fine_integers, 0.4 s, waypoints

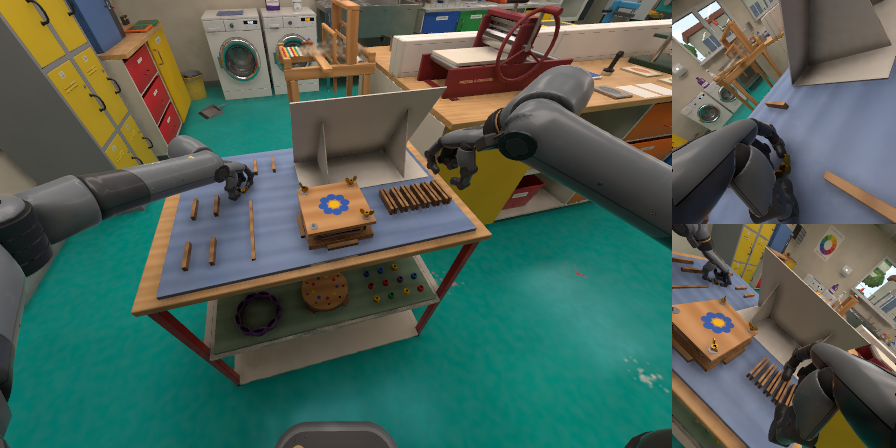R 573 -240 190, 1 0 -100, 92 39 1, 17, tips 17 23 108, 26 70 109, 6 44 74, -13 40 66. L 746 286 11, 1 -1 -100, -97 26 -1, 16, tips 17 -24 108, 26 -68 109, 6 -44 74, -13 -40 67. Base. Head 0 47. Camera 129 -1 522, 68 -1 -73, -1 -100 0
57321,-23984,18972,17346,26104,29,1745,1733,2284,10785,2605,6971,10899,560,4387,7444,-1313,4045,6634,74640,28574,1103,-19143,24909,-147,1553,1723,-2395,10754,2592,-6842,10902,560,-4354,7440,-1310,-4013,6655,0,0,0,-85,8189

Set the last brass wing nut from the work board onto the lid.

57405,-23971,18906,17351,26111,17,1757,1742,2279,10785,2603,7033,10927,560,4389,7456,-1332,4043,6646,74540,28574,952,-19157,24940,-90,814,1724,-2900,10737,2595,-6358,10875,560,-4332,7466,-1333,-4014,6587,0,0,1,-61,8186
